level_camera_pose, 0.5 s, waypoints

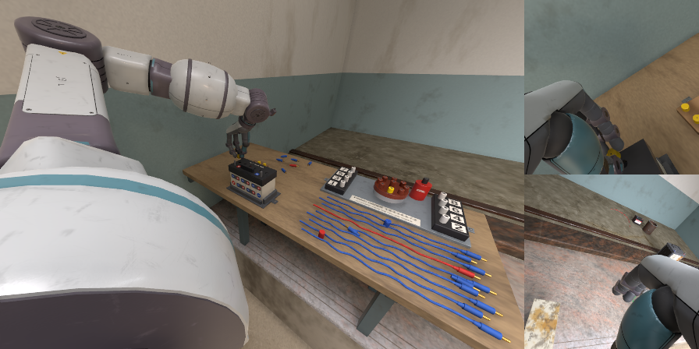R 678 138 -72, 0 100 0, 94 0 33, 119, tips 21 -14 152, 30 130 154, 6 130 155. L -101 329 722, -2 100 3, 78 4 -62, 6, tips 21 -43 153, 33 -68 154, 8 -71 154. Base. Head 70 31. Camera 497, 0 52 86, 100 0 0
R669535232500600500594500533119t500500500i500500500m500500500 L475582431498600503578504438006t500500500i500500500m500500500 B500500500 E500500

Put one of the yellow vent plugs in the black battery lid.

L475585431496600502578504437000t501487496i499506498m500506498
